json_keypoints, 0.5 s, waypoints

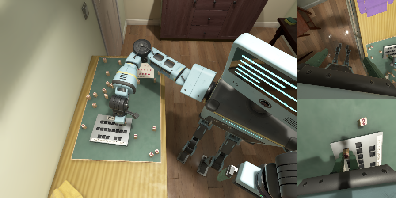R 328 -524 68, 1 0 -100, 90 43 1, 17. L 432 10 446, 0 0 -100, 0 -100 0, 110. Base. Camera 596 -184 949, -46 -29 -84, -54 84 0
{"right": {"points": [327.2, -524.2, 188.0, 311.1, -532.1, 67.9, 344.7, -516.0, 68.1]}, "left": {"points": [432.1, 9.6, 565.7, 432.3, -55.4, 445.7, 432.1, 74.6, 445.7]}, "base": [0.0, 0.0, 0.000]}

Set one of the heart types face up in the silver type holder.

{"right": {"points": [325.9, -524.7, 171.6, 318.3, -528.3, 51.5, 336.9, -519.7, 51.8]}, "left": {"points": [432.0, 9.7, 565.8, 432.2, -55.4, 445.8, 432.1, 74.6, 445.7]}, "base": [0.0, 0.1, 0.000]}
